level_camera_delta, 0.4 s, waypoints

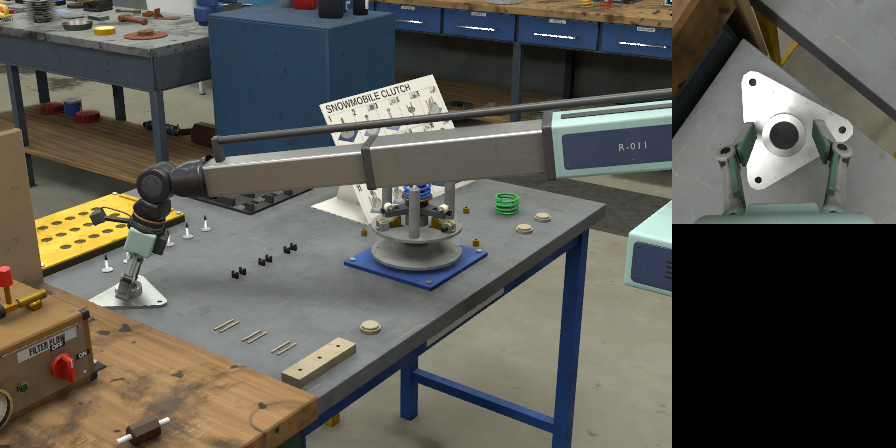R -427 770 1664, -37 93 -1, -2 0 100, 69. Base. Camera 795, -1 36 93, 100 2 0

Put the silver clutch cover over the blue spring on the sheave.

R500500500500500500470 B500500500
